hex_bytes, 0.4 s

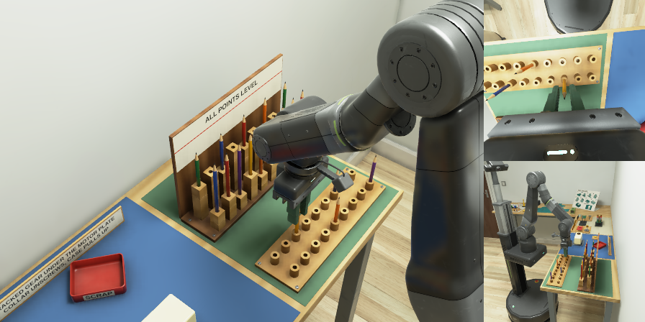R 102 812 701, 0 100 -1, -63 -1 -78, 20. Base. Camera 890, 0 69 72, 100 1 0

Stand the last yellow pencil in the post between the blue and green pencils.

805804807800800800FFF800800800
